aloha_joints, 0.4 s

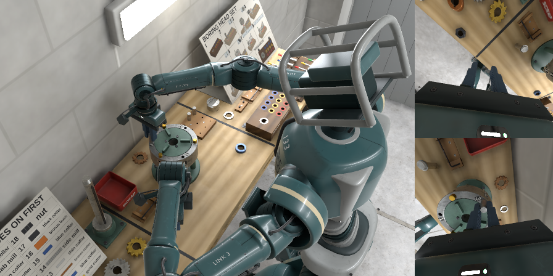R joints 89 -9 -87 40 -93 91 143, 568 47 175, 0 0 -100, 100 -8 0, 14. L joints 118 73 -115 136 -83 86 92, 313 270 199, 0 0 -100, 52 -85 0, 30. Torso joints 387. Base. Camera -70 725 1219, 35 -55 -76, -85 -53 0
[2.068, 1.278, -2.008, 2.370, -1.448, 1.499, 1.608, 0.27, 1.557, -0.149, -1.527, 0.693, -1.615, 1.593, 2.490, 0.13, 0.387, 0.000, 0.000, 0.000]

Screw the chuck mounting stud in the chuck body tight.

[2.068, 1.278, -2.008, 2.369, -1.447, 1.499, 1.608, 0.27, 1.556, -0.148, -1.526, 0.697, -1.618, 1.594, 2.912, 0.00, 0.387, 0.000, 0.000, 0.000]
